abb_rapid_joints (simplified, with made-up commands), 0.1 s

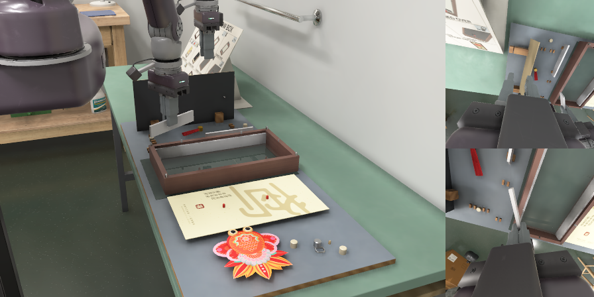R joints -55 46 43 65 1 26 25, 306 164 121, 0 1 -100, 48 -88 -1, 5. L joints 27 51 7 86 0 35 -27, 477 399 219, 1 0 -100, 0 -100 0, 26. Torso joints 830. Base. Camera 100 -819 524, 30 85 -44, 94 -33 0
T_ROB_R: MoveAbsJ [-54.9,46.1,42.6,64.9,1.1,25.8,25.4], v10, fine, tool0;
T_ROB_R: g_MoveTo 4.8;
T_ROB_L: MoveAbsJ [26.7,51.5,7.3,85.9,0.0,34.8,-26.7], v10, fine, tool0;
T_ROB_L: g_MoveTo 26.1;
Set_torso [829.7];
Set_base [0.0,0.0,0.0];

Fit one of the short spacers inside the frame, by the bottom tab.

T_ROB_R: MoveAbsJ [-52.1,40.7,46.9,71.2,-0.1,21.0,6.2], v300, fine, tool0;
T_ROB_R: g_MoveTo 0.0;
T_ROB_L: MoveAbsJ [26.7,51.4,7.3,86.0,0.0,34.7,-26.7], v10, fine, tool0;
